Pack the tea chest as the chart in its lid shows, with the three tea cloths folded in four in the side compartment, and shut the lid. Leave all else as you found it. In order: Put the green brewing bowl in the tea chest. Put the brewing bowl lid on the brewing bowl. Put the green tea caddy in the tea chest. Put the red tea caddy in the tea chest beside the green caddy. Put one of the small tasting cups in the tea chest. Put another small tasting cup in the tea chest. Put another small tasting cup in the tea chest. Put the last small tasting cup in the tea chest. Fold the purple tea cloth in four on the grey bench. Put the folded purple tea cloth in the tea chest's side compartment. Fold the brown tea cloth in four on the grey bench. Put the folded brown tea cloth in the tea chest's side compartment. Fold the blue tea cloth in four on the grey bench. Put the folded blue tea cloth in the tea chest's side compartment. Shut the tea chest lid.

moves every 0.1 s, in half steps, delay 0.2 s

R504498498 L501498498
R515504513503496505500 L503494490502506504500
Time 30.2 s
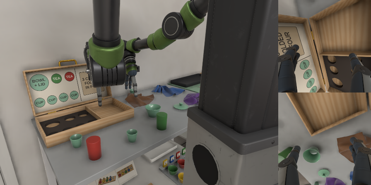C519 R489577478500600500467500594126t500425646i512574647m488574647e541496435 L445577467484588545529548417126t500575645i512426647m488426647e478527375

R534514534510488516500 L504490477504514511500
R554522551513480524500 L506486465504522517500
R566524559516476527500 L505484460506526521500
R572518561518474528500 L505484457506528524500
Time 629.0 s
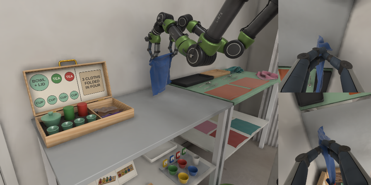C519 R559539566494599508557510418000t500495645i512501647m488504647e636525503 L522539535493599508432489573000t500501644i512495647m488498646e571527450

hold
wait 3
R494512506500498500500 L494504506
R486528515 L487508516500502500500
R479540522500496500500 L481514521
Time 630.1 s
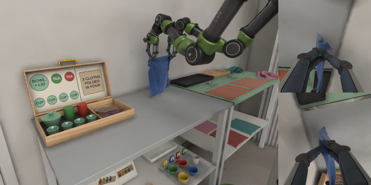C519 R556545569494600508558510419000t500495645i512501647m488504647e635524505 L519541539493599508433490573000t500501644i512495647m488498646e570525452

R503554495 L502540497
R514550483 L513542484
R520544473 L521540475
R528536464 L529536466
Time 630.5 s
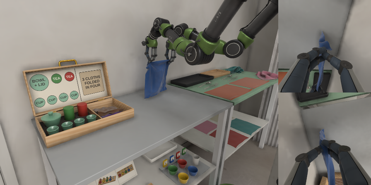C519 R555553571494599508559510420000t500495645i512501647m488504647e637525504 L518546540493599508433490574000t500501644i512495647m488498646e570525451

R533528460 L533528460
R536524456 L536524456
R538522456 L537522455
R537522455 L537522455
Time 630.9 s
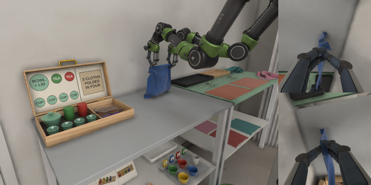C519 R558560566493599508559511420000t500495645i512501647m488504647e642529500 L521552536493599508433489574000t500501644i512495647m488498646e573529445

R536524456 L536524456499500497500
R536526456498500499500 L536526456
R534528458 L534528458
R533530460498500499500 L534530458498500499500
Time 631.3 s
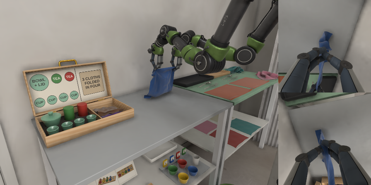C519 R564564559493599508559511420000t500495645i512501647m488504647e648533494 L527556529493599508433489574000t500501644i512495647m488498646e577533438

R533532460498500499500 L533530460
R533532460 L533532460498500499500
R533532460497500498500 L533534460497500498500
R532532461 L531534460
